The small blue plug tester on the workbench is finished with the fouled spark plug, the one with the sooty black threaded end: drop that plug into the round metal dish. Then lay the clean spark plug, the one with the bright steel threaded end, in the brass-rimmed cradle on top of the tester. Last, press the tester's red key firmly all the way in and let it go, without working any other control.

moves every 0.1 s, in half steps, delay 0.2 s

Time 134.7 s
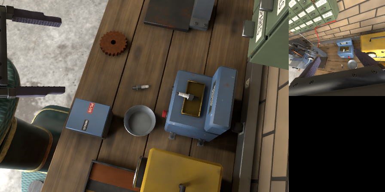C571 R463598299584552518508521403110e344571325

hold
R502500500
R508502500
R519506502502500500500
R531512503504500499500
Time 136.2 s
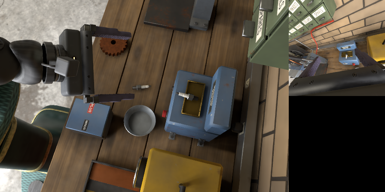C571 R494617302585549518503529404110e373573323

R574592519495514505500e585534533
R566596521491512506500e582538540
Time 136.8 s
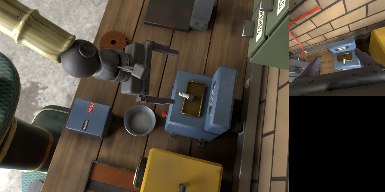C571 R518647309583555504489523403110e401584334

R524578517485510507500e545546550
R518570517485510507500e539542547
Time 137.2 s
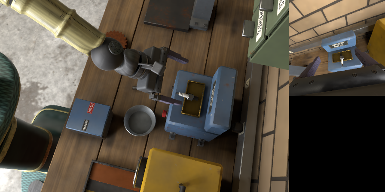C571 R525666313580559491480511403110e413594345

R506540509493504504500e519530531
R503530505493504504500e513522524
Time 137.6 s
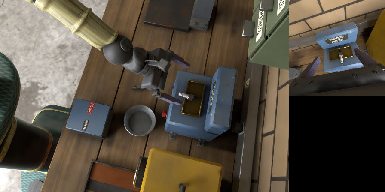C571 R527677316577561482475503403110e419601354

Re500502502
hold
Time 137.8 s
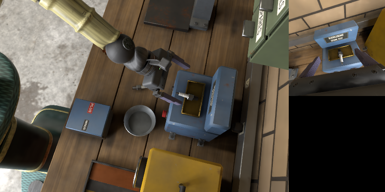C571 R527680317576561479474500404110e420603356

hold
hold
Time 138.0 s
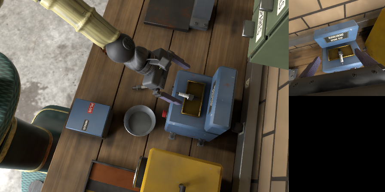C571 R527680317576561479473500404110e420603356

R509518494500498500471
R518536488500498500460
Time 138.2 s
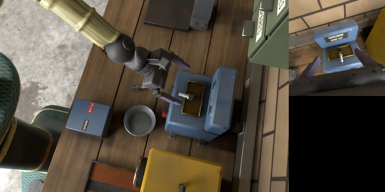C571 R527680317576561479473500404110e420603356

R525546484500498502460
R525546484500496500460
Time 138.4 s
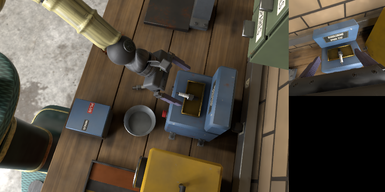C571 R528683316576561480474500403098e421605356

R524544487500498500475
R525540493500498500500
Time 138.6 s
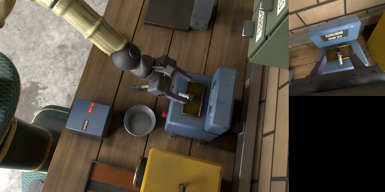C571 R531688314576562480475500403060e425609357

R521530493
R513522495
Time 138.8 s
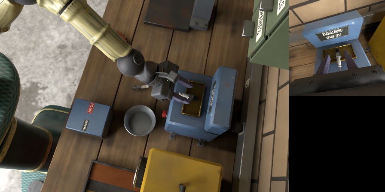C571 R534693313576562481476500403044e429615357

R506510499
R502502500
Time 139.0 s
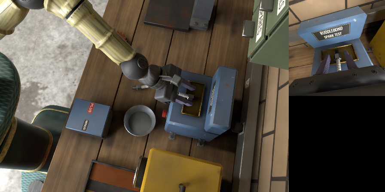C571 R536696312576562481476500403044e431618357

hold
R500500500500500500460
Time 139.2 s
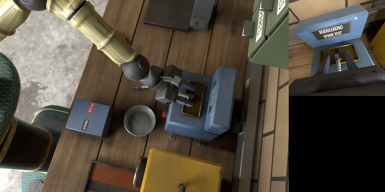C571 R536697312576562481476500403044e432620357

R500500500500500500460
R500500500500500500460
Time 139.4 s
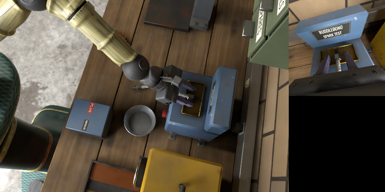C571 R536697312576562481476500403044e432620357

R500498500500500500478
hold
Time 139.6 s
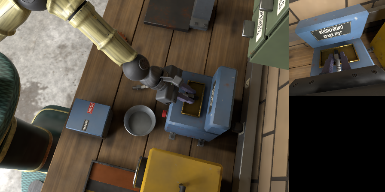C571 R536697312576562481476500403022e432620357

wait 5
R490476500
R475454499500500502500
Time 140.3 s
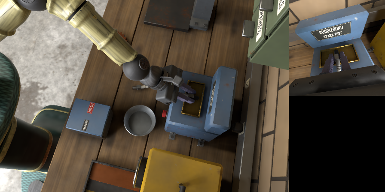C571 R536697312576562481476500403022e432620356

R445454489502500510500
R417470477503498516500
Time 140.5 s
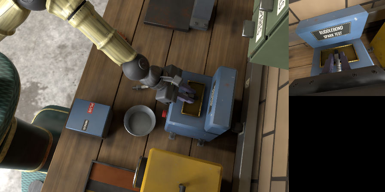C571 R536695312576562481476500403022e431618356

R403492468504496520500
R399514467505496523500
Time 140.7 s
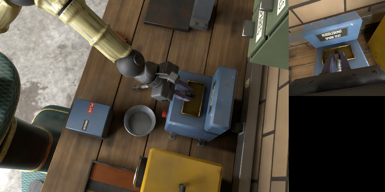C571 R531690312575564482476500403022e427611353

R405538467505496523500
R414562471504496520500
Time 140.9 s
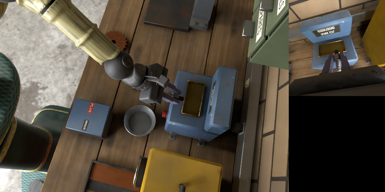C571 R520688308570569484478500403022e422603350

R429580476503498516500
R445588481503498514500
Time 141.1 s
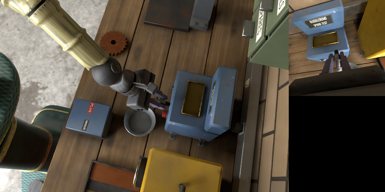C571 R510691305565575486479500402022e419599346

R460584486502498510500
R471574490501498506500
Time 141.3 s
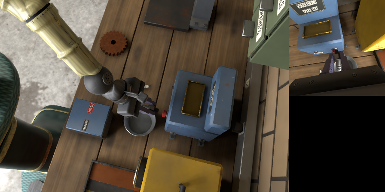C571 R502700302560579488480500402022e420600346

R480554494501500504500
R489534496501500504500
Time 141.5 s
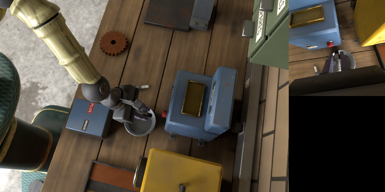C571 R497709301557581489481500402022e425605346

R494514499
R498504498
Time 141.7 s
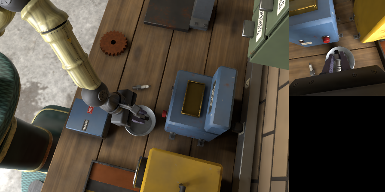C571 R495716300556582489481500402022e428609348

hold
hold
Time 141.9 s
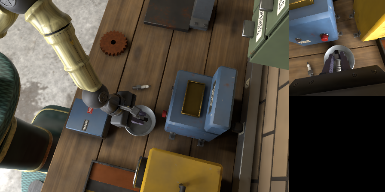C571 R494718300555583490481500402022e429610348

hold
R502518502
